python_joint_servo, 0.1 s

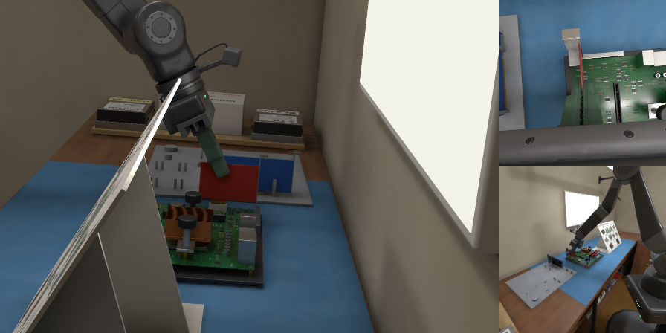R joints 25 39 97 -17 16 24, 543 -313 847, 40 -27 -88, -56 -83 0, 1. Torso joints 379. Base. Camera -111 -1315 1171, 56 79 -26, 83 -56 7
arm.servo_j([0.436, 0.687, 1.685, -0.295, 0.281, 0.424])
arm.gripper.move(0.001)
torso.move(0.379)
base.move(0.000, 0.000, 0.000)

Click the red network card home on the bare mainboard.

arm.servo_j([0.437, 0.697, 1.690, -0.310, 0.266, 0.438])
arm.gripper.move(0.000)
